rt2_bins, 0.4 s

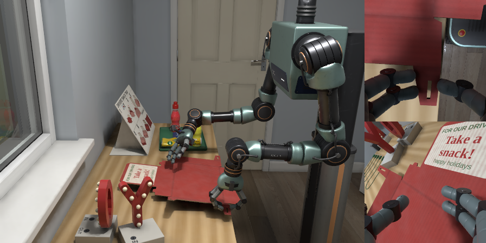R 513 -89 845, 37 78 -50, 54 -62 -56, 44, tips 0 -31 145, 12 30 146, -12 31 147. L 326 205 781, 11 -6 -99, -99 2 -11, 24, tips 0 23 130, 12 -20 131, -12 -16 132. Base. Camera 478 1304 1485, 0 -95 -32, -100 -1 1

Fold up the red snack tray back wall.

0 169 104 144 155 150 89 165 128 128 128 128 128 128 128 128 128 127 128 129 129 119 128 237 128 128 128 128 128 128 128 128 128 128 128 128
